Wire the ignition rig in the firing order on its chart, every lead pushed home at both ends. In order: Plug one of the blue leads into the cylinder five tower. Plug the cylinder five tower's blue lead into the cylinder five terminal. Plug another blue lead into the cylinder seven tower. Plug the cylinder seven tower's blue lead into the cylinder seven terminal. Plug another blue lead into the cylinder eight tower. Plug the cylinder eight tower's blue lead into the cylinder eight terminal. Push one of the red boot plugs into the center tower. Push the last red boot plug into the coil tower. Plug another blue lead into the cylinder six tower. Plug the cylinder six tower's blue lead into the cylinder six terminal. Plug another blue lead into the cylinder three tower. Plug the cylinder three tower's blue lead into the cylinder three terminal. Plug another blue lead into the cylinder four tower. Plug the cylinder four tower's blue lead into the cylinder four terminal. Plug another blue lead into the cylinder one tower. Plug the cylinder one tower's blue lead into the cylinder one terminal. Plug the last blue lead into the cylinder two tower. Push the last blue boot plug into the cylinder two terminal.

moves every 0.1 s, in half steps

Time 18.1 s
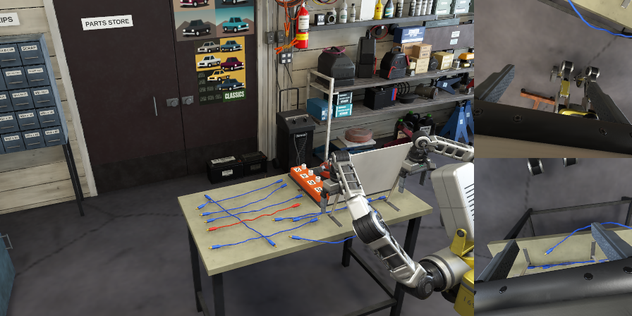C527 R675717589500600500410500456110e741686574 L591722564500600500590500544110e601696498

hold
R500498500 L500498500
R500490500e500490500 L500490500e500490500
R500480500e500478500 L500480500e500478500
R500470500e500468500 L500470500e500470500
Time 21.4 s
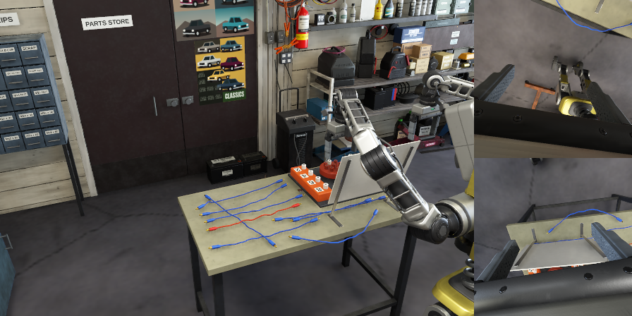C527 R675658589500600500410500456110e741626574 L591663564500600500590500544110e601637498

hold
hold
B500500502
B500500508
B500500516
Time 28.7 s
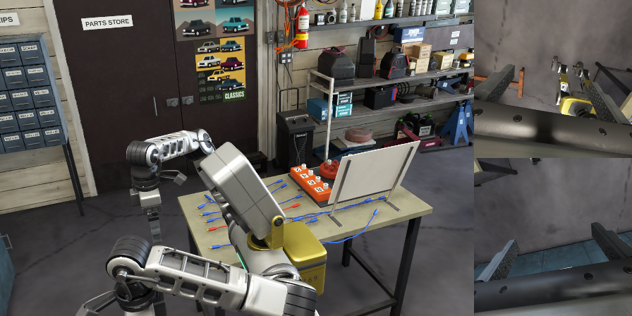C527 R440657453500600500531500405110e465626517 L452663367500600500469500595110e520637367

B525500480
L497500499 B528499477
B531499474
B534499472
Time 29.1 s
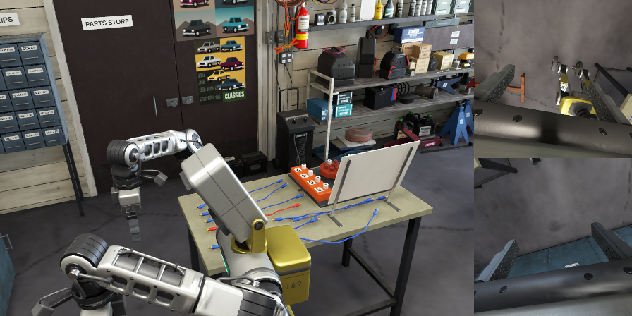C527 R427657456500600500524500403110e456626517 L433662369500600500476500597110e502637365

R498500501 B537499470
L498502501 B540499467
B543499465
B546498462
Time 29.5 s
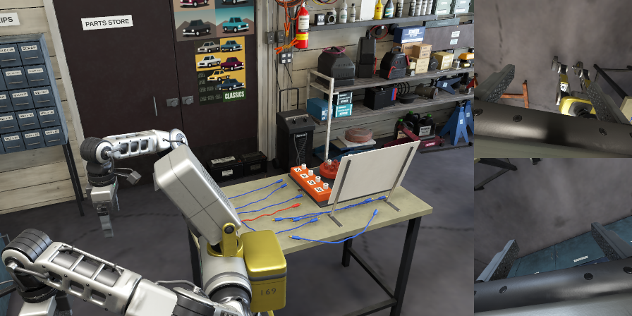C527 R408657461500600500514500401110e445626519 L406663374500600500486500599110e475637363

B549498460
B551498458
B554498456
B556498454
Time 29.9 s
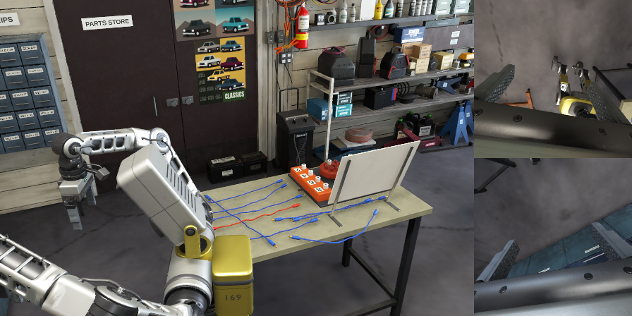C527 R386657470500600500501500400110e430626523 L372663384500600500499500600110e440637364

B559497452
L498500501 B561497450
B563497448
B564497446
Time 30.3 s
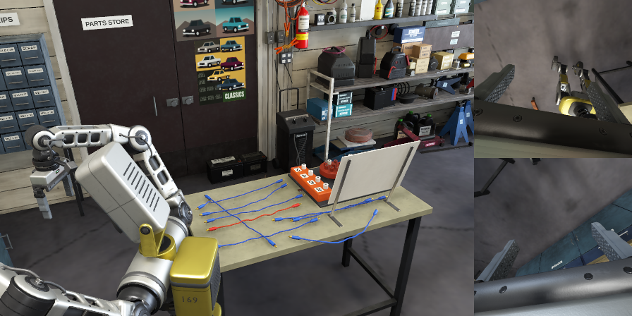C527 R362657485500600500486500401110e414626530 L335663402500600500514500599110e400637372

R501500502 B566496445
B568496444
B570497443
B572497442
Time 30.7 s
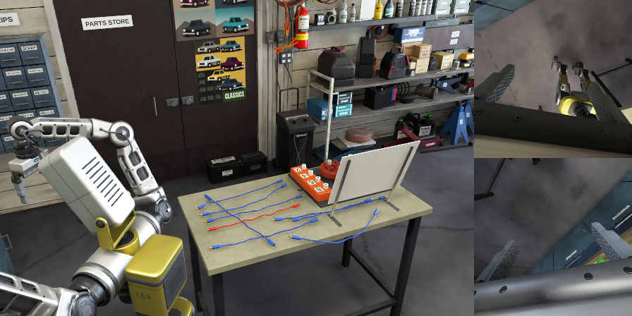C527 R338657506500600500469500405110e397626541 L297663429500600500531500595110e356637387

B573496441
B573495439
B574495438
B575496438
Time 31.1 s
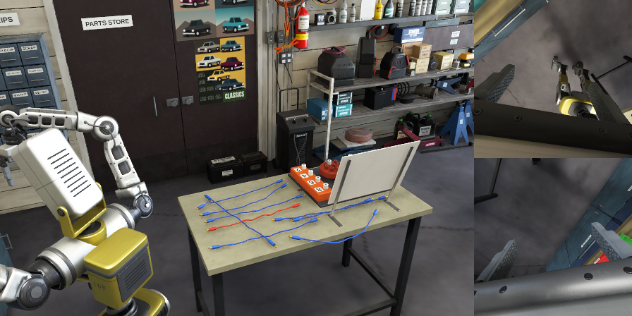C527 R317657532500600500452500412110e381626556 L262663464500600500548500588110e313637412

B576496438
B576496438
B576496437
B577496437
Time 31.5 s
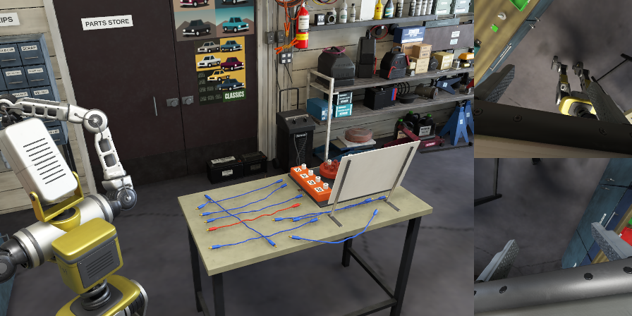C527 R299657563500600500436500423110e368626574 L233663506500600500564500577110e273637446

B577495437
B577495437
B576496437
B575496438
